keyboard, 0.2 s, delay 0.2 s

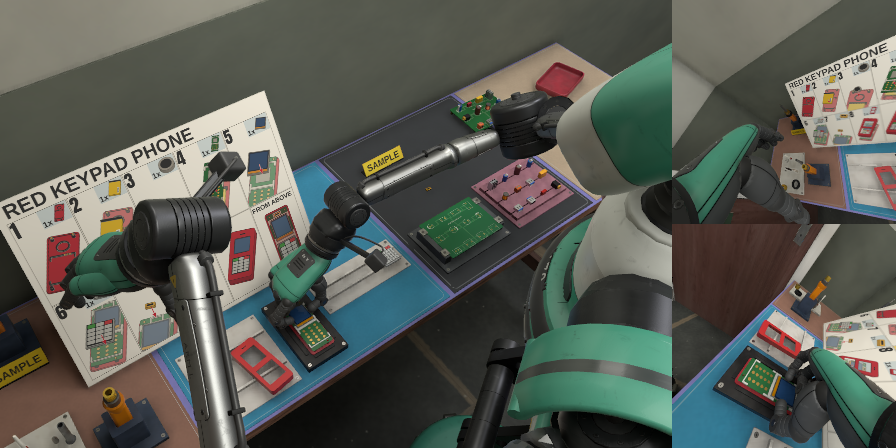R -45 939 598, 1 100 -6, -81 -3 -58, 17, tips 17 25 106, 17 69 108, 6 45 64, -10 42 58, -21 41 52. L -210 607 407, 0 100 1, 91 0 -41, 96, tips 15 12 123, 21 -106 124, 4 -106 125, -13 -107 122, -28 -104 102. Base. Camera 956, 1 76 65, 100 -2 0

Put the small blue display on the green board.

R> r1 x2 thumb -1 -3 1 index 0 3 1
